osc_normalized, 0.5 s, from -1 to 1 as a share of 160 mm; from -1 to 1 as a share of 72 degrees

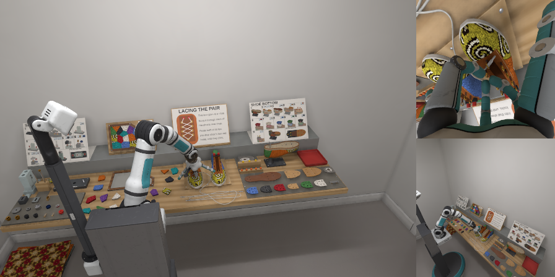R 549 -290 109, 41 -10 -91, 91 6 41, 13, tips 0 -14 133, 113 -37 129, 9 12 133, -8 12 133, -113 -37 129. Base. Camera -833 -279 1203, 85 -6 -53, -10 -99 -5

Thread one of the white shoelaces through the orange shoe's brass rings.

[0.003, 0.037, 0.048, -0.153, 0.054, -0.001, 0.84, 0.000, 0.000, 0.000, 0.000, 0.000, 0.000, 0.000, 0.000, 0.000, 0.000, 0.000, 0.000, 0.000, 0.000, 0.000, 0.000, 0.000, 0.000]
